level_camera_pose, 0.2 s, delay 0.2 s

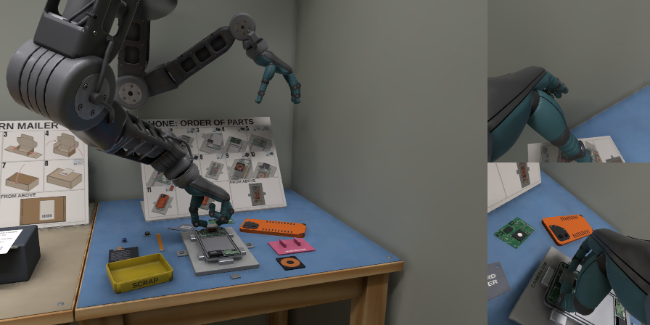R -71 336 868, 2 100 0, 96 -2 29, 12, tips 18 28 107, 17 64 109, 7 45 63, -10 43 56. L 99 39 1106, 0 100 0, -95 0 -30, 96, tips 15 12 123, 21 -106 124, 4 -106 125, -13 -107 122. Base. Camera 368, 0 20 98, 100 -1 0
R482584467502600500596498529012t500500500i500500500m500500500r500500500 L525510526500600500405500470096t500500500i500500500m500500500r500500500 B500500500

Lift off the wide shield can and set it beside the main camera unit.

R474582470502600501591498542000t500509496i502490495r500500499
